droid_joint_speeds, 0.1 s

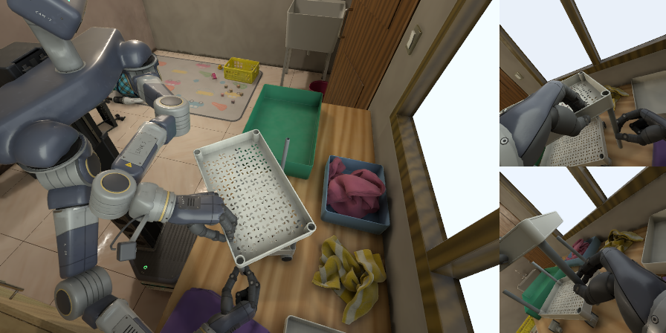R joints 71 51 -57 56 127 -84 -8, 512 -342 171, -6 99 -14, 99 8 7, 8, tips 17 35 124, 22 59 126, 5 56 124, -10 43 56, -22 42 50. L joints -54 96 -79 31 22 -98 94, 474 -309 305, 42 -5 -91, -87 -30 -39, 0, tips 16 -40 123, 22 -54 125, 6 -50 123, -10 -43 56, -22 -42 51. Torso joints 574. Base. Camera 547 -509 788, -7 64 -76, 99 12 1

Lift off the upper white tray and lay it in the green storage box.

[-0.53, 0.32, 0.12, -0.85, 0.23, -0.64, -0.37, 1.00, 0.000, 0.000, 0.000, 0.000, 0.000, 0.000, 0.000, 0.000, 0.000, 0.000, 0.000, 0.000, 0.000, 0.000, 0.000, 0.00, 0.00, 0.00, -0.01, 0.00, 0.01, 0.00, 1.00, 0.000, 0.000, 0.000, 0.000, 0.000, 0.000, 0.000, 0.000, 0.000, 0.000, 0.000, 0.000, 0.000, 0.000, 0.000, 0.000, 0.000, 0.000, 0.00]
